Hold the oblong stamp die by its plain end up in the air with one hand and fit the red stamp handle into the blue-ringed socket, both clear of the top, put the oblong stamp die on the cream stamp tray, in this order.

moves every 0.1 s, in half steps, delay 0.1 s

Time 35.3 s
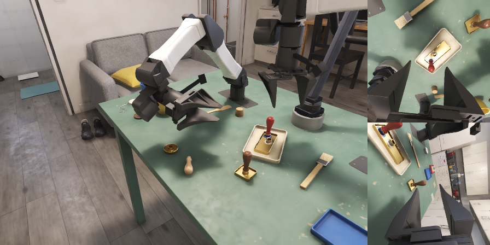C531 R522575396576521439509403479045 L567571403492600500400492503074

hold
hold
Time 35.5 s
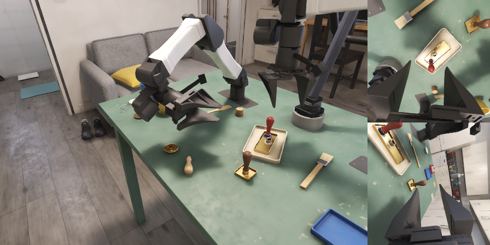C531 R522575396576521439509403479045 L567571403492600500400492503074

hold
hold
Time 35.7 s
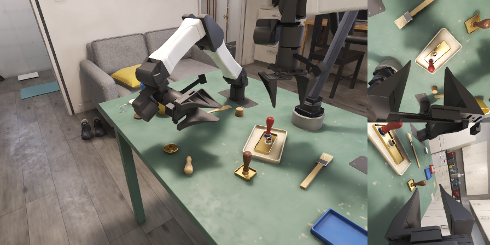C531 R522575396576521439509403479045 L567571403492600500400492503074

done
